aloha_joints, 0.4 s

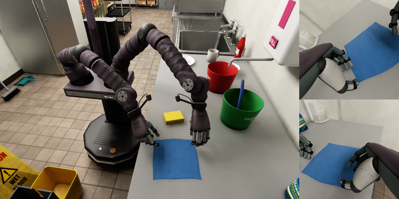R joints -54 76 2 58 -55 19 100, 561 504 48, -10 58 -81, 99 16 0, 19, tips 15 17 140, 15 67 140, 7 35 80, -9 32 70, -22 32 62. L joints 37 26 -8 75 18 37 -50, 527 666 45, 0 -1 -100, -99 -16 1, 36, tips 15 -16 139, 21 -67 140, 4 -67 140, -13 -68 136, -27 -71 121. Torso joints 495. Camera 1064 563 706, -76 -14 -64, -16 99 -2
[0.642, 0.450, -0.134, 1.310, 0.320, 0.649, -0.878, 0.31, 0.015, -0.016, 0.139, 0.021, -0.067, 0.140, 0.004, -0.067, 0.140, -0.013, -0.068, 0.136, -0.027, -0.071, 0.121, -0.942, 1.327, 0.031, 1.017, -0.968, 0.331, 1.745, 0.16, 0.015, 0.017, 0.140, 0.015, 0.067, 0.140, 0.007, 0.035, 0.080, -0.009, 0.032, 0.070, -0.022, 0.032, 0.062, 0.495]

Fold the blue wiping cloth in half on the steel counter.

[0.636, 0.461, -0.130, 1.347, 0.329, 0.594, -0.892, 0.23, 0.015, -0.021, 0.139, 0.021, -0.062, 0.140, 0.004, -0.063, 0.140, -0.013, -0.062, 0.136, -0.027, -0.066, 0.121, -0.952, 1.355, -0.020, 1.024, -0.970, 0.276, 1.784, 0.17, 0.015, 0.017, 0.140, 0.015, 0.067, 0.140, 0.007, 0.035, 0.080, -0.009, 0.032, 0.070, -0.022, 0.032, 0.063, 0.495]
